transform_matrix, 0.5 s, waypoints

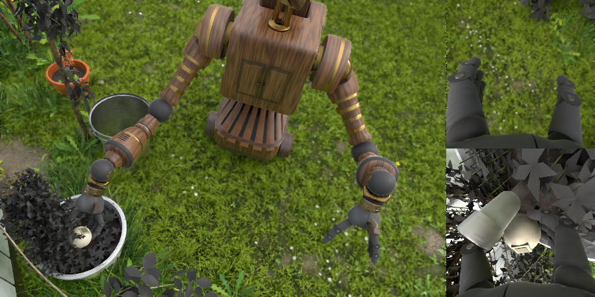R 794 -454 240, 72 -11 -69, -47 65 -60, 55, tips 0 -36 144, 23 20 144, 0 37 147, -23 41 147. L 619 420 404, 52 0 -85, 0 -100 0, 126, tips 0 76 145, 23 -74 147, 0 -74 147, -23 -74 147. Camera 1094 22 1316, -61 -8 -79, -27 95 12
right matrix: -0.514 -0.468 0.719 0.794 -0.750 0.653 -0.111 -0.454 -0.417 -0.596 -0.687 0.240; gripper: 0.055; thumb: 0.000 -0.036 0.144; index: 0.023 0.020 0.144; middle: 0.000 0.037 0.147; ring: -0.023 0.041 0.147
left matrix: 0.854 -0.004 0.521 0.619 -0.005 -1.000 0.001 0.420 0.521 -0.003 -0.854 0.404; gripper: 0.126; thumb: 0.000 0.076 0.145; index: 0.023 -0.074 0.147; middle: 0.000 -0.074 0.147; ring: -0.023 -0.074 0.147

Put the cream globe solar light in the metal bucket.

right matrix: -0.507 -0.455 0.732 0.793 -0.749 0.653 -0.112 -0.456 -0.427 -0.605 -0.672 0.246; gripper: 0.040; thumb: 0.000 -0.009 0.136; middle: 0.000 0.018 0.143; ring: -0.023 0.018 0.143
left matrix: 0.853 -0.003 0.522 0.619 -0.004 -1.000 0.001 0.420 0.522 -0.003 -0.853 0.404
